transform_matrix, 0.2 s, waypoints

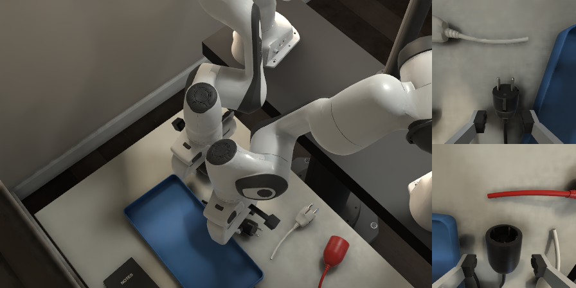R 461 -111 53, 0 0 -100, -99 -11 0, 71. L 496 79 44, -6 23 -97, 97 24 0, 45. Camera 900 482 1393, -31 -39 -86, -76 65 -2
right matrix: 0.106 -0.994 -0.002 0.461 -0.994 -0.106 -0.001 -0.111 0.001 0.002 -1.000 0.053; gripper: 0.071
left matrix: -0.228 0.972 -0.060 0.496 0.945 0.236 0.228 0.079 0.236 -0.004 -0.972 0.044; gripper: 0.045

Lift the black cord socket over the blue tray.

right matrix: 0.106 -0.994 0.000 0.461 -0.994 -0.106 0.001 -0.111 -0.001 0.000 -1.000 0.034
left matrix: -0.229 0.972 -0.057 0.496 0.945 0.236 0.226 0.079 0.233 -0.003 -0.973 0.025
